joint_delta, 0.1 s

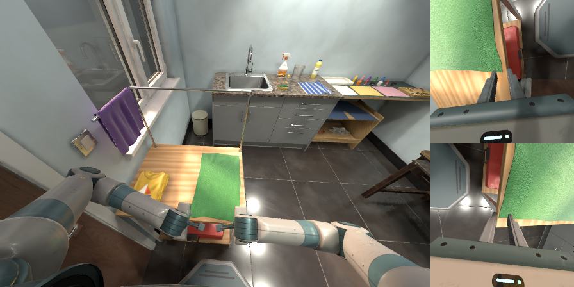R joints 30 29 -86 128 12 -99 -2, 365 -83 863, 34 0 -94, 94 0 34, 27. L joints 52 37 -114 132 17 -87 18, 365 153 862, 34 0 -94, -94 1 -34, 27. Torso joints 902. Base. Head 4 45. Camera 135 6 1629, 70 5 -71, 7 -100 0

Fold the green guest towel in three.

R511500511486515513490500 L512501510484519516491500 B490500499 E500500
